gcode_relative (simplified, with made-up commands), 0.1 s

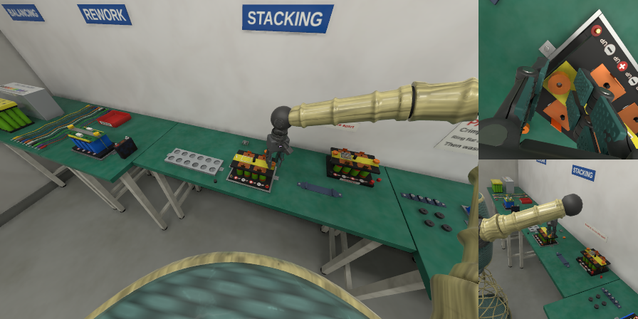R 681 -58 109, 1 0 -100, -34 94 -1, 34. Camera 131 12 643, 70 12 -70, 17 -99 0

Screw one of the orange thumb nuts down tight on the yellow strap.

G91 G1 X0.0 Y0.0 Z0.0 A0.3 B-0.1 C11.1 S17.0
